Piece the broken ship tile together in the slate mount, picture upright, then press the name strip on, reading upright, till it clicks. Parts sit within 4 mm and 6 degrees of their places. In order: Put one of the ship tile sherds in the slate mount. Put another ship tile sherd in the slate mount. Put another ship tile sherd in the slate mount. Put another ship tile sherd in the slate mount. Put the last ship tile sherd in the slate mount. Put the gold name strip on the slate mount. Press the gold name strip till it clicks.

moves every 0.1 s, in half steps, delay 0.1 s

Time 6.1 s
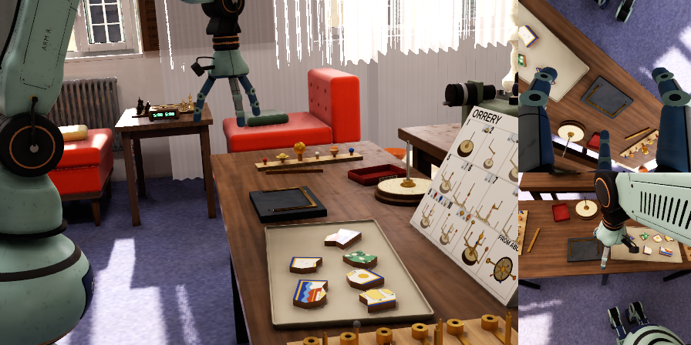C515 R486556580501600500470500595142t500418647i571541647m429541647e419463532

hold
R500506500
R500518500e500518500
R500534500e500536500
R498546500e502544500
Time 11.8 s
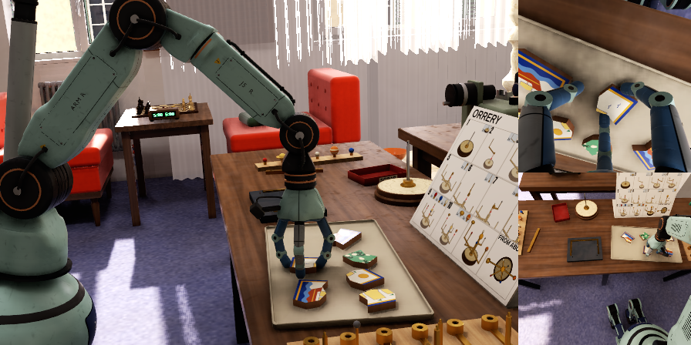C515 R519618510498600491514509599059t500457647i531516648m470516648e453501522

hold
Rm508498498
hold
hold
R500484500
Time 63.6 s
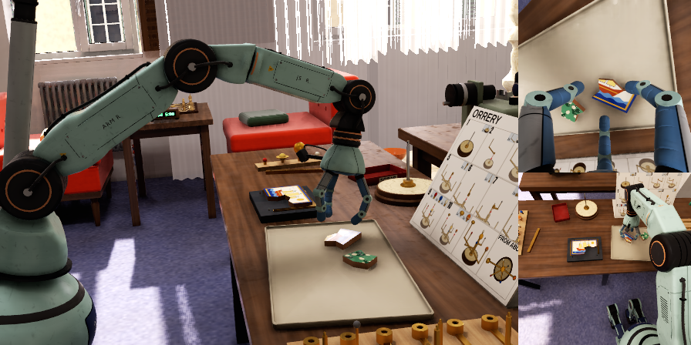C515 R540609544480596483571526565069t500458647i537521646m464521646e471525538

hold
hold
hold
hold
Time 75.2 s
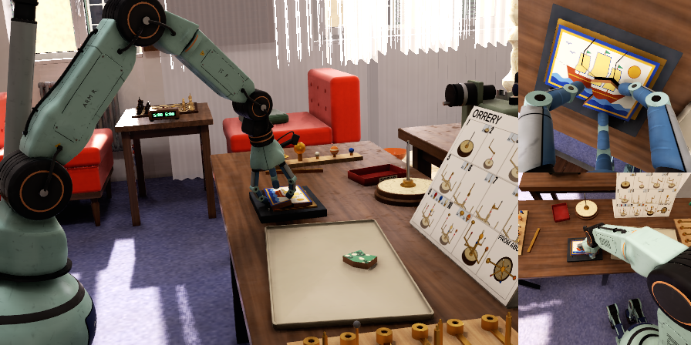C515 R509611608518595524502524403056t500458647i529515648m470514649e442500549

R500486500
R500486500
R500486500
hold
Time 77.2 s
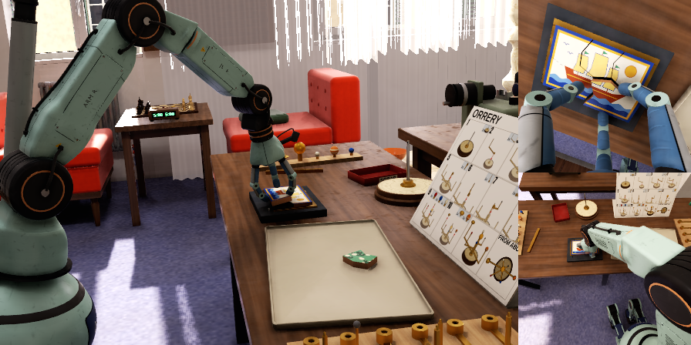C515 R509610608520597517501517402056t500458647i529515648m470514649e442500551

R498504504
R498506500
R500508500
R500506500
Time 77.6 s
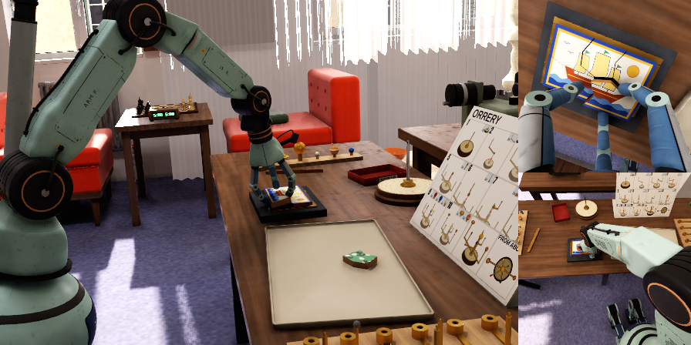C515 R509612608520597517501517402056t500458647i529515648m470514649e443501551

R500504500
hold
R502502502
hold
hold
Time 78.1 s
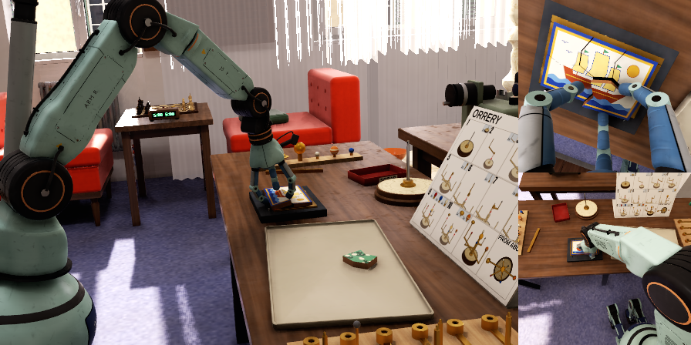C515 R509612608520597517501517401056t500458647i529516648m470514649e443501552

hold
R500496500
R500490500
R500486500
R500486500
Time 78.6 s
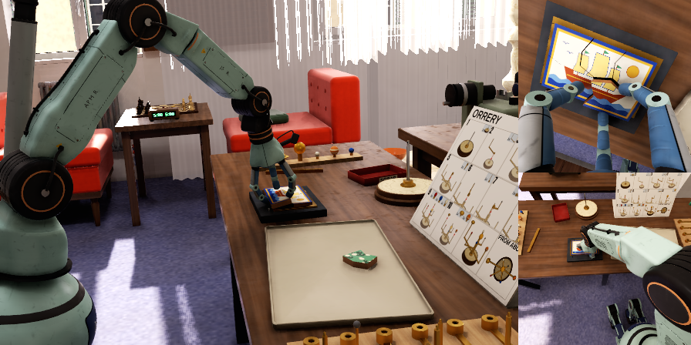C515 R509611608520597517501517401056t500458647i529515648m470514649e442500551

R500486500
R500486500
hold
R500498500
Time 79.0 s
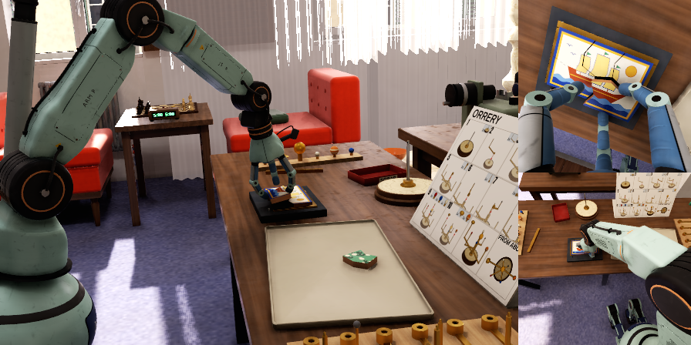C515 R509608608520597517501517402056t500458647i529515648m470514649e441499550

hold
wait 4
R500502498498498500500
R502504496494498499500
R502508498
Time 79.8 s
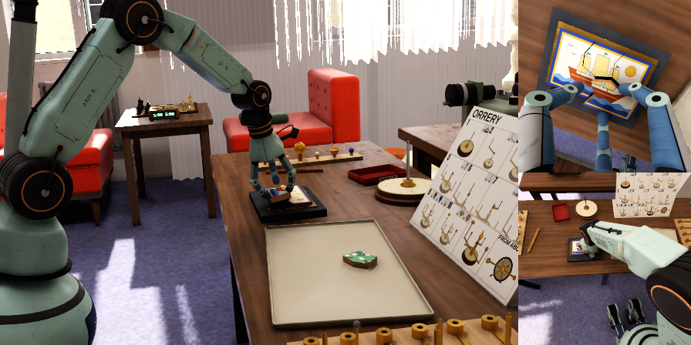C515 R509608608520597515501515401056t500458647i529515648m470514649e442500551

R500508500
R500508500
R500508500
R498506502
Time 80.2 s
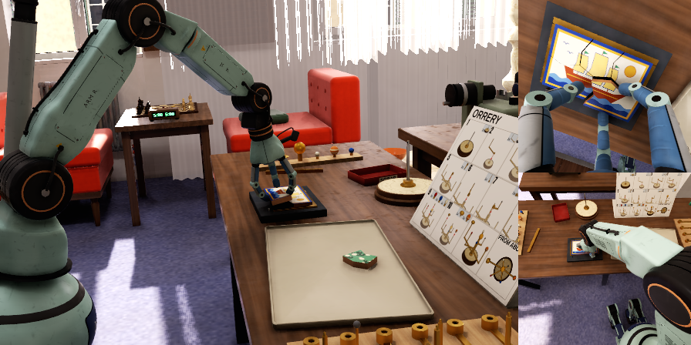C515 R509610608520597515502515401056t500458647i529515648m470514649e442501552

R498502504
R498504504
R498506502
R500508500
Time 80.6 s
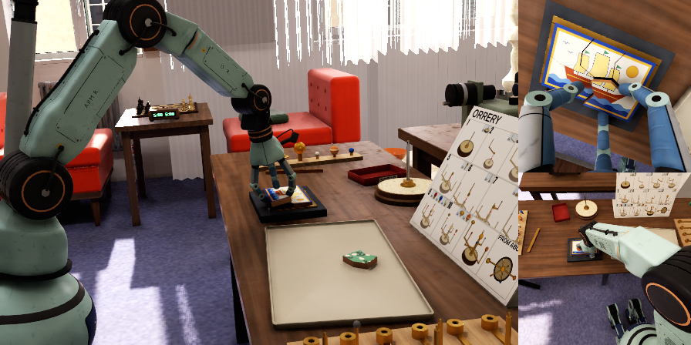C515 R509611609520597515501515401056t500458647i529516648m470514649e443501552

R500506500
hold
R502500500
hold
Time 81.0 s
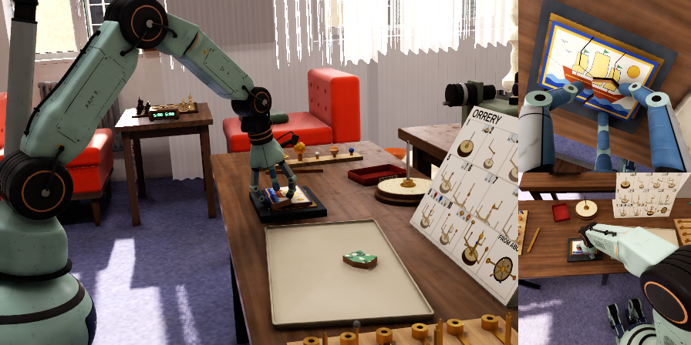C515 R509612609520597515501515401056t500458647i529516648m470514649e443501552

hold
hold
Ri496499499m504499499
R500498500i499500500m501500500
Rt500498500i502501500m498501500
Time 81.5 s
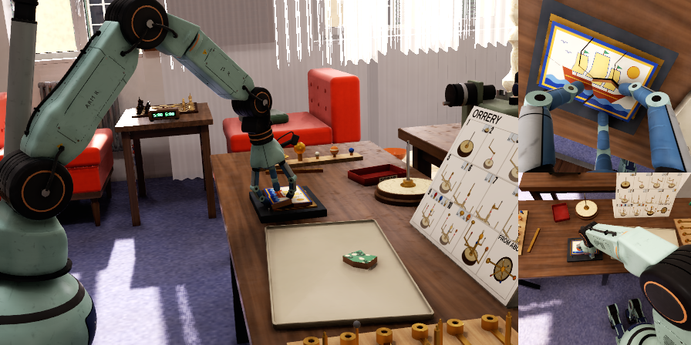C515 R509612609520597515502515401057t500458647i530516649m469514649e443501552

Rt500495500i504502500m496502500
R500498500t500498500
R500496500t500503500i507505499m493505499
R500490500t500506500i504503498m497504498
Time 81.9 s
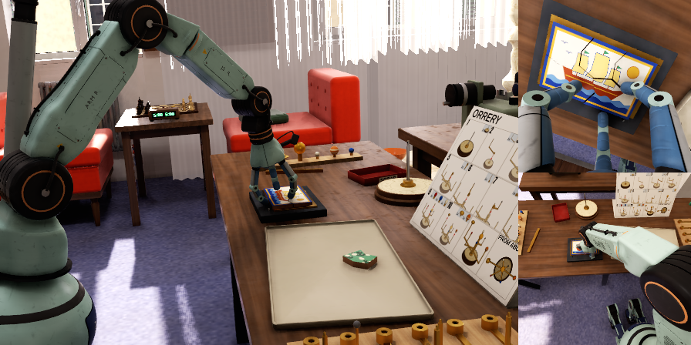C515 R509611609520597515502515401066t500457647i535519648m464518649e443501552

R500486500i502502498m499503498
R500480500i499501499m502501499
R500476500i499500500
R500476502
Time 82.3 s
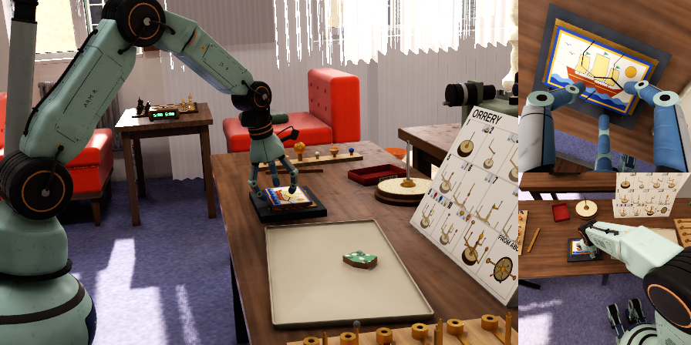C515 R509607609520597515502515401064t500460647i535520647m465519647e441500551

R500480502m501500499
R500490500
hold
hold
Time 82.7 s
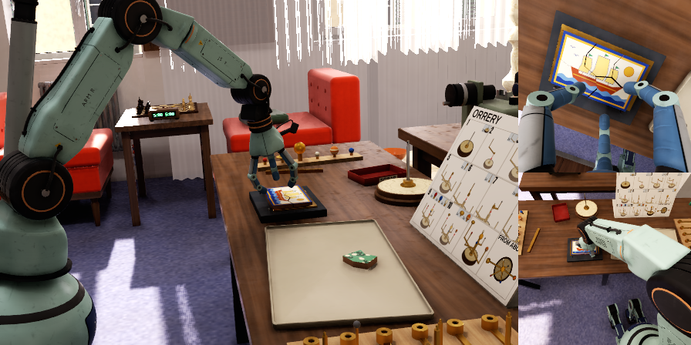C515 R509605609520597515502515401063t500460647i535520647m466519646e441499550

hold
B501502500
B502506500
B504510500
B505515500
B507519500
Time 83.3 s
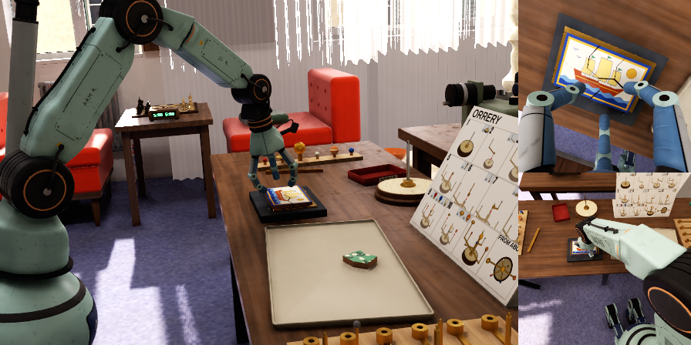C515 R510605613520597515502515401063t500460647i535520647m466519646e441499555

B508522500
B510525500
B511528500
B512531500
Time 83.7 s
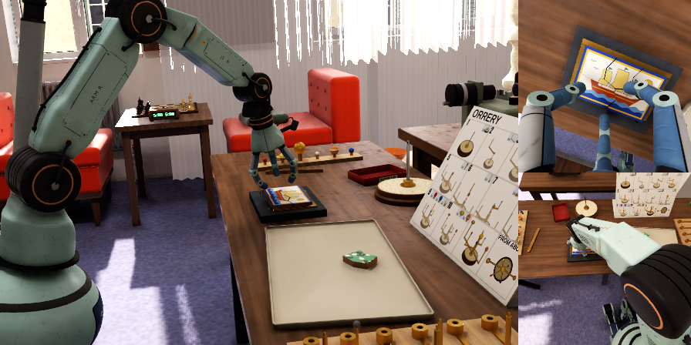C515 R510605624520597515502515401063t500460647i535520647m466519646e441499566

B512533500
B513535500
B513536500
B514537500
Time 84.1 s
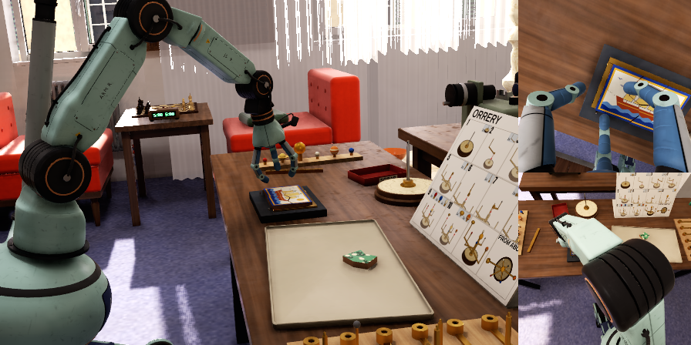C515 R511605639520597515502515401063t500460647i535520647m466519646e442499583

B514537500
B514537500
B514537500
B513536500
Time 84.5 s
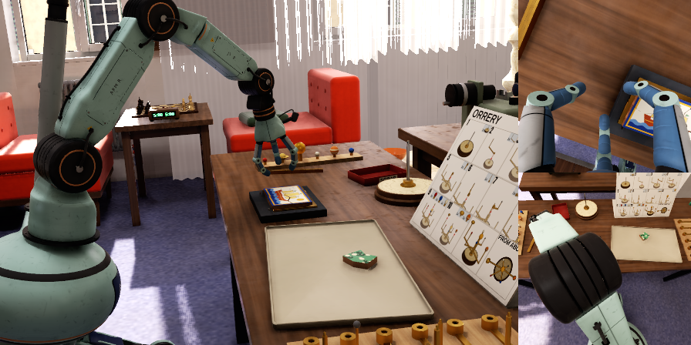C515 R512605658520597515502515401063t500460647i535520647m466519646e443499600

B513534500
B512532500
B511530500
B510528500
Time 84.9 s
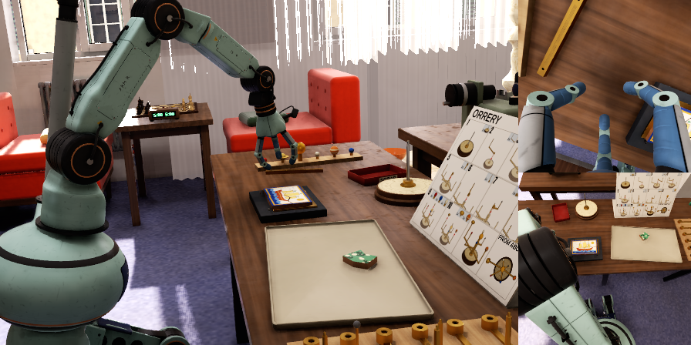C515 R513605674520597515502515401063t500460647i535520647m466519646e444499616

B509524500
B508520500
B506516500
B505513500
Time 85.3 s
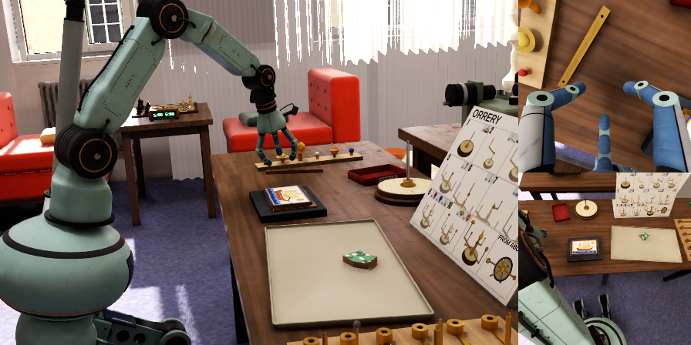C515 R513605683520597515502515401063t500460647i535520647m466519646e444499626

B503509500
B502505500
hold
hold
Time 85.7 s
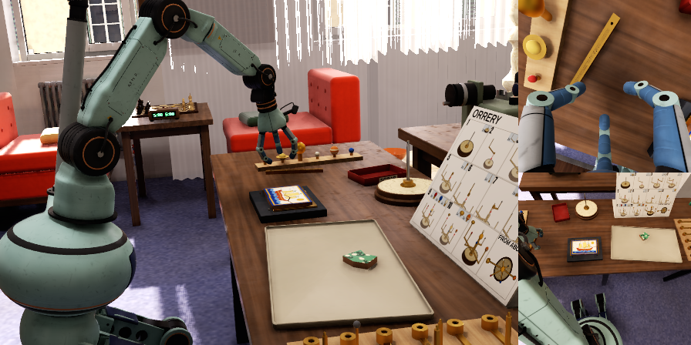C515 R513605687520597515502515401063t500460647i535520647m466519646e444499628

hold
hold
R505496507496502504500t500506500i494497500m505498500
R512492516491502507500t500512500i489494500m510495500
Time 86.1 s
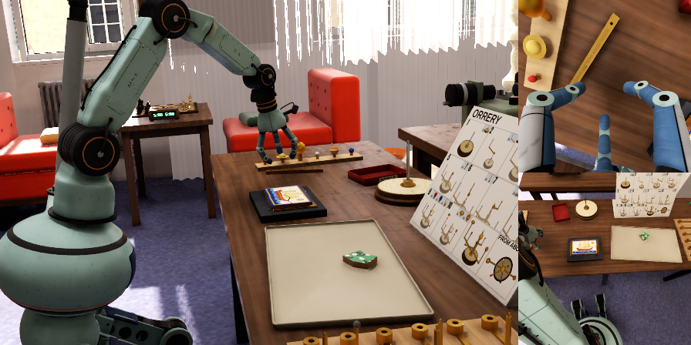C515 R513605686519597514501514401063t500460647i535520647m466519646e445500629

R523490527484504512500t500512500i489494500m510494500
R530490536478506516500t500502500i498499499m501499500
R534494540476508517500t500506498i492495497m507496498
R532502540476508515500t500503500i497498500m503498500
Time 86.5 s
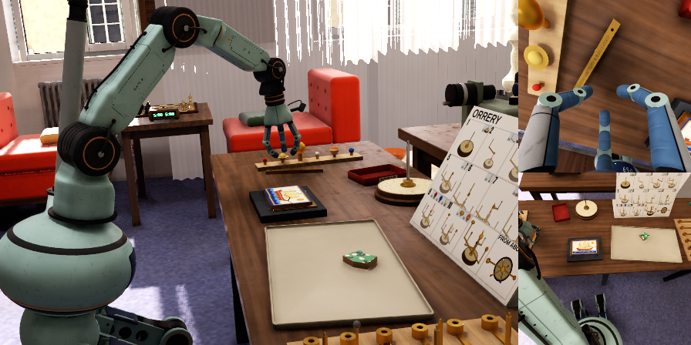C515 R518603692510600501497501400044t500470647i525515646m474515646e453512639

R528524535478506514500t500507498i492495498m508496498
R525546529482506512500t500512496i486492494m514492494
R516552518489504507500t500502499i497499499m503498499
R505542507t500506498i492496497m508495497
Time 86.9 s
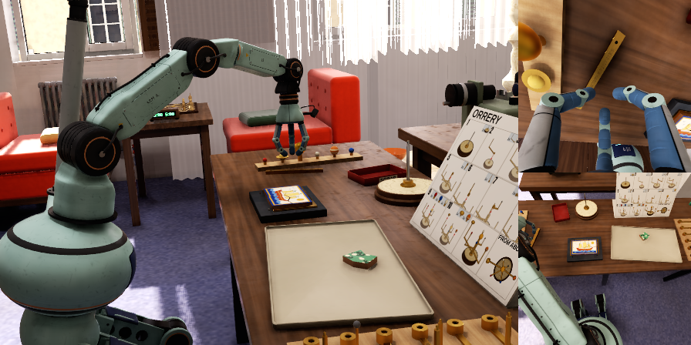C515 R524610699499599485492485401018t500482643i513508642m486508642e461532651

R500522502498500500500t500493503i509505504m492504504
hold
R502502500
hold
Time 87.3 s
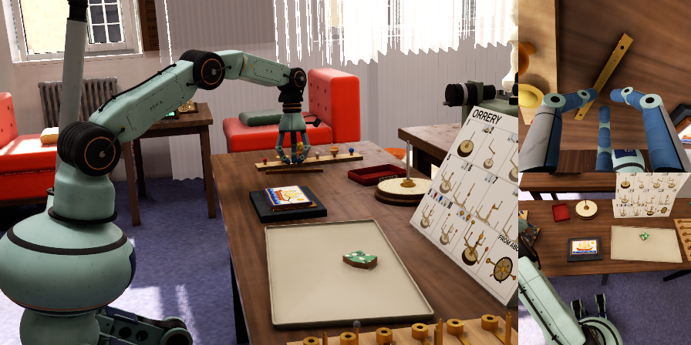C515 R524613699499599484492484402031t500476646i520511646m480511646e462534652

hold
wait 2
R500508504
R499518508
R499524506500502500500
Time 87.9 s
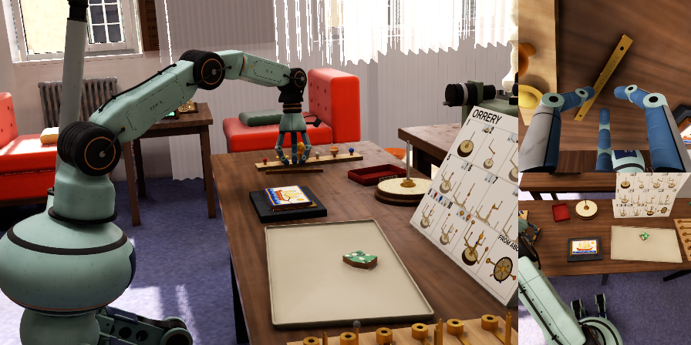C515 R524615700499599484492484402035t500475646i522513646m478512646e462536652

R500524502
R500518500
R500512500
R500508500
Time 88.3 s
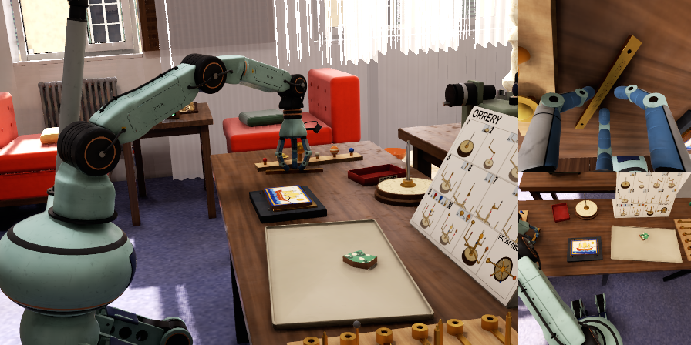C515 R524619700499599484491484402035t500475646i522513646m478512646e463537653

hold
R500502500
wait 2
Rt500511500i491495500m510495500
hold
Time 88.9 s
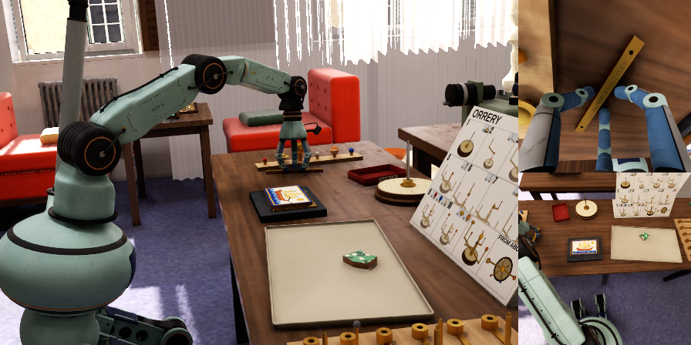C515 R524620700499599484491484402034t500475646i522512646m478512646e463537653

Rt500512500i490494500m510494500
Rt500501499i499499499m501499499
Rt500504497i496497497m504496497
Rt500508495i492494494m508494494
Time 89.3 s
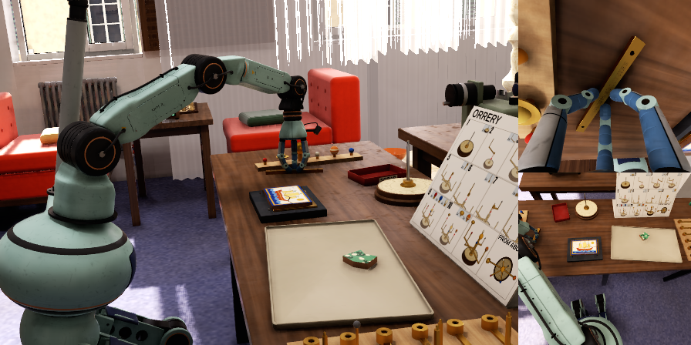C515 R524620701499599484491484402020t500481648i515509647m486510647e463537653

Rt500510495i491494494m509493494
Rt500511495i491494495m509493495
Ri494495497m506494497
Rt500510496
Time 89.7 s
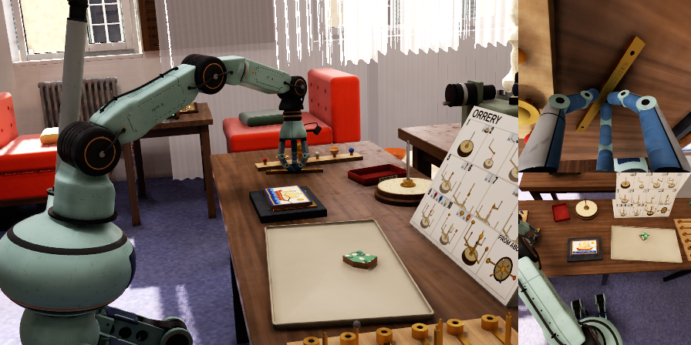C515 R524620700499599484491484402012t500482646i509508643m491508644e463537653

hold
R500492500
R500476500
R500456500
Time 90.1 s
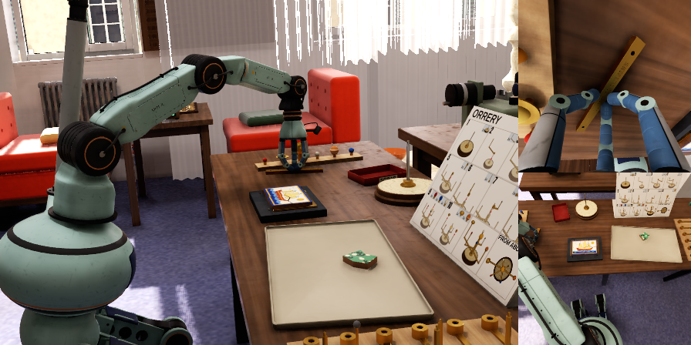C515 R524619700499599484491484402011t500483646i508509644m492508644e462537652

R498442498502498500500
R495442487500492500500
R491454473498484500500
R487468454498472502500
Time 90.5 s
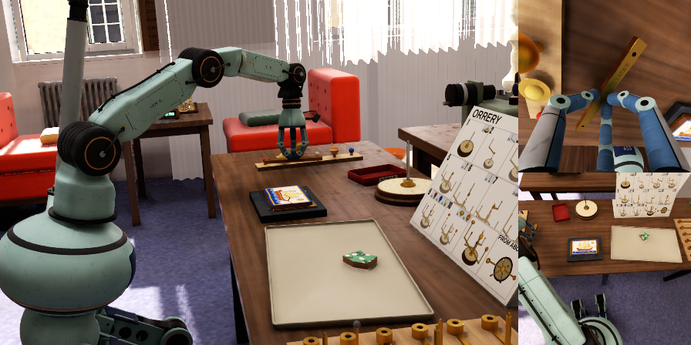C515 R523607698500599484497484401011t500483646i508509644m492508644e460529649

R484478434498460502500
R477486417498450500500
R471494402498442500500
R470496394498438500500
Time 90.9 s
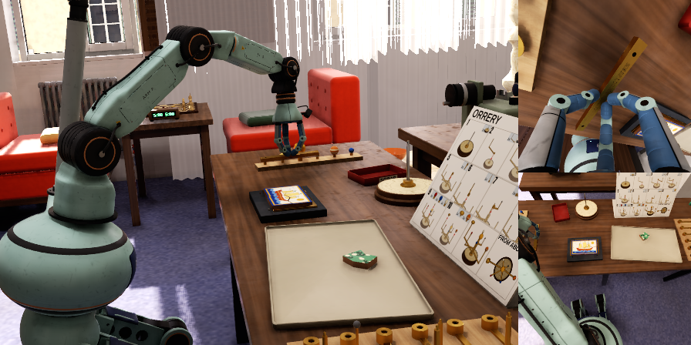C515 R518604680506598483534482407011t500483646i508509644m492508644e453510637

R470498390496436498500
R468498390496434498500
R468498390496434500500
R468498392496436500500
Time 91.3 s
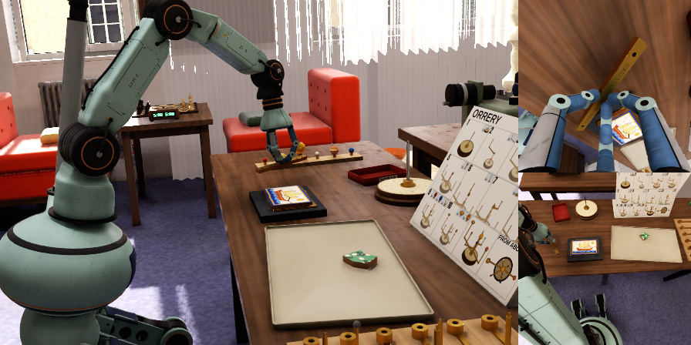C515 R513604659515598486570480431011t500483646i508509644m492508644e442495622

R470498392498434498500
R469498388498432498500
R468498390498434498500
R473502402498440498500
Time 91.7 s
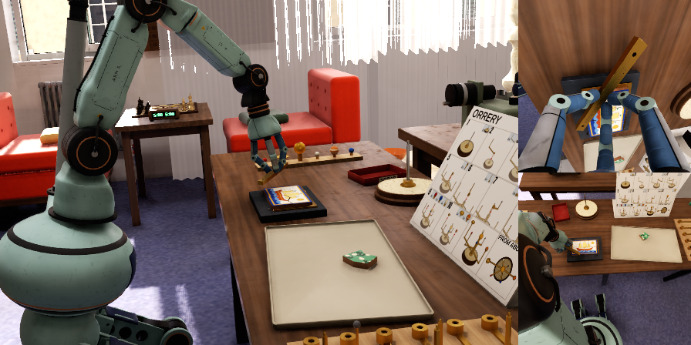C515 R506604632523597496595477479011t500483646i508509644m492508644e430486609

R478506415498448498500
R482512429498458498500
R488518450498470498500
R492520469498480500500
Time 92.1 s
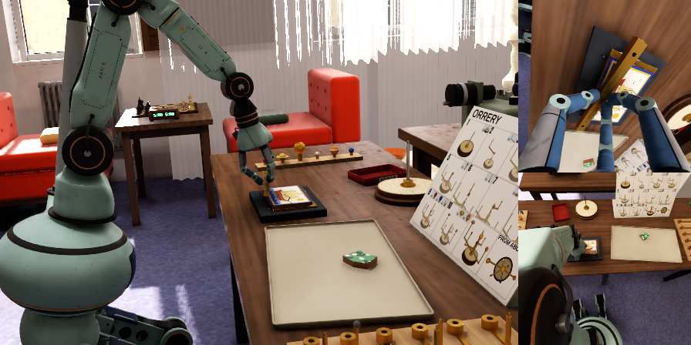C515 R502606616525597503596475510011t500483646i508509644m492508644e425484605

R496516485
R498508496498496500500
hold
R500498500
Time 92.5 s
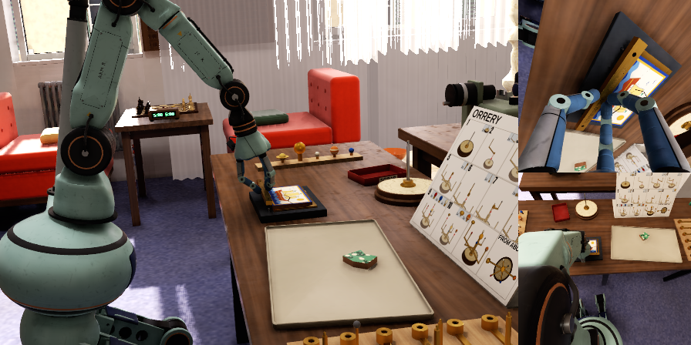C515 R501609614525597503596475515011t500483646i508509644m492508644e426484605

hold
hold
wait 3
R498500500498500498500
R494504497497500492500
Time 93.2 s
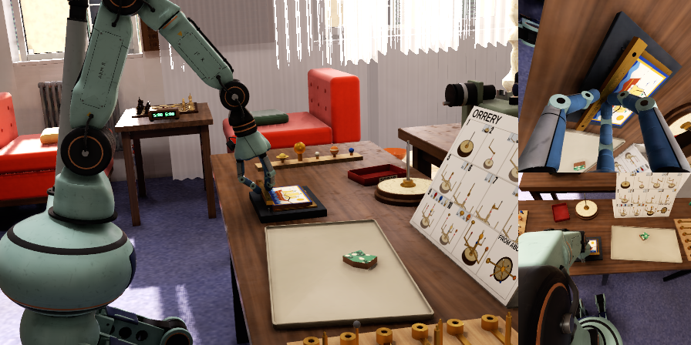C515 R501609614525597503596475515011t500483646i508509644m492508644e426484605

R492506497497500490500
R494508499499500494500
R498510500500500496500
R500508500
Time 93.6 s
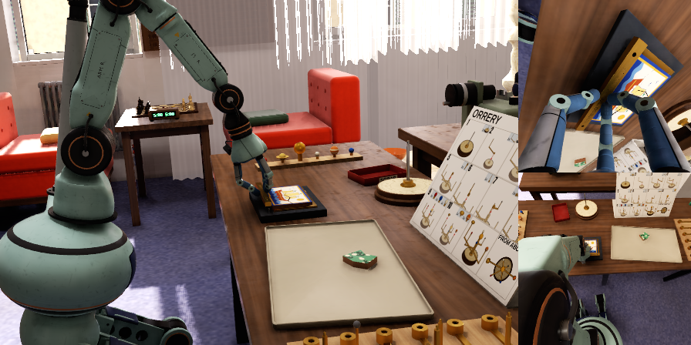C515 R500611614530595502594470516011t500483646i508509644m492508644e426484605

R502506500
R502504500
R502504500
R500504500
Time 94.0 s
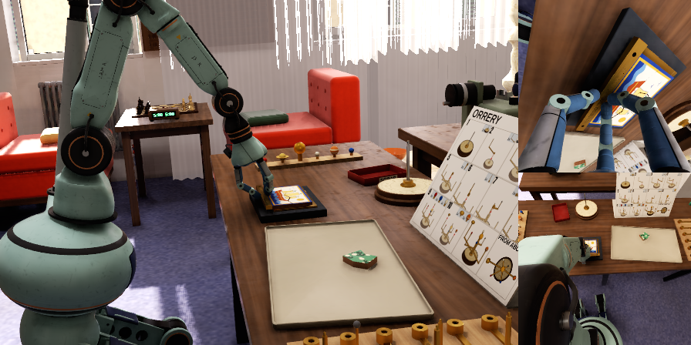C515 R501612614531595502594469515011t500483646i508509644m492508644e427485605

R500504500
R498502500
hold
hold
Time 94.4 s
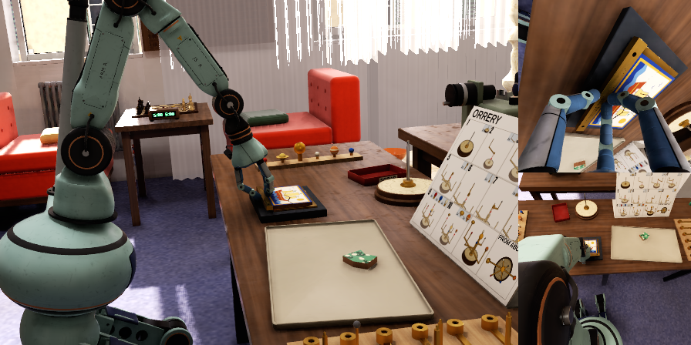C515 R501613614531595502594469515011t500484646i508509644m492509644e427485605

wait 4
R500498500
hold
hold
hold
R500500500i496494497m504494496
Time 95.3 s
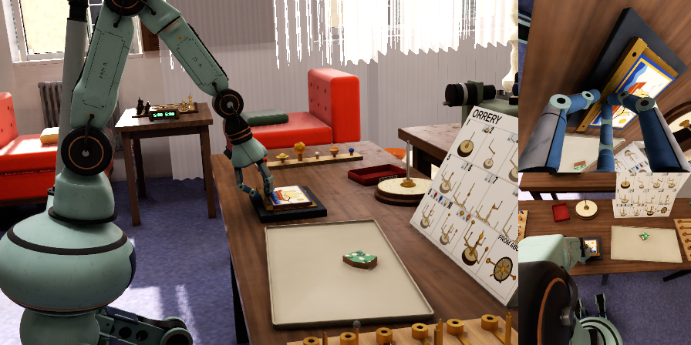C515 R501613614531595502594469515011t500484646i508509644m492509644e427485605

R500502500t500502498i502497499m499497498
Rt500493500i511503502m489503501
Rt500487501i517506503m483506503
Rt500487501i517506503m483506503
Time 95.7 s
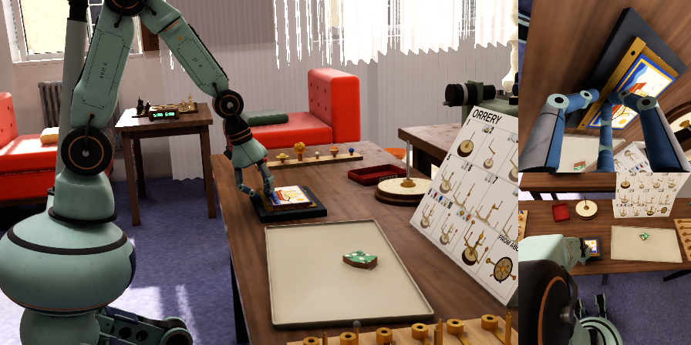C515 R501613614531595502594469515030t500475646i518512645m481512646e428485605

Rt500492501i512505502m490505502
Ri508504501m496502500
Ri506502501
R500500500500500502500
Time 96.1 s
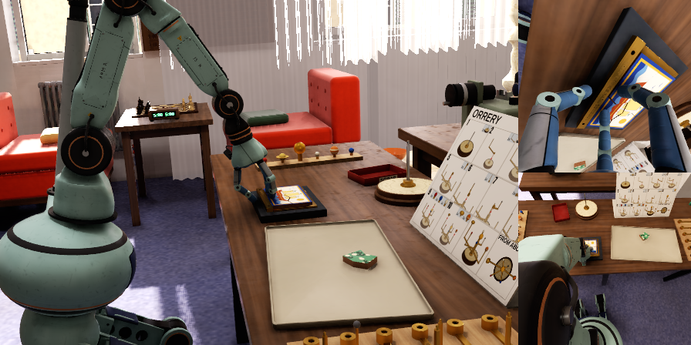C515 R501613614531595502594469515045t500470647i528516647m474515646e428485605

R498496498499500508500
R494492497498498516500
R492492499497500524500i498499500
R490492499499500530500i497499500
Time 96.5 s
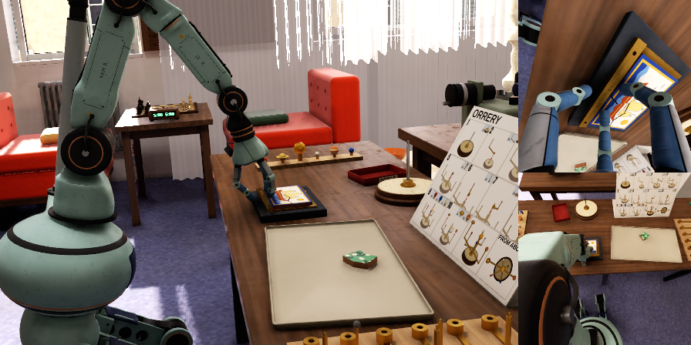C515 R499612614520598501597480516047t500470647i529516647m474515646e429485605

R492494499499500528500
R492496499499500524500
R494500499498500518500
R498502500499500512500
